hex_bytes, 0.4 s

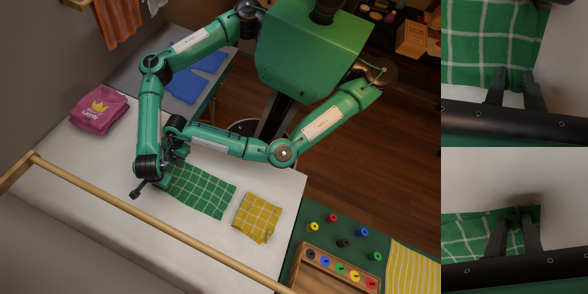R -155 869 313, 6 99 10, -91 1 42, 21. L -115 868 411, -9 98 -17, -90 0 43, 24. Base. Camera 1664, 8 87 49, 100 -9 0

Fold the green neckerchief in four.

8037DF8017F37F5800D8C7F97E17FF7EB8007FCD8C800800800
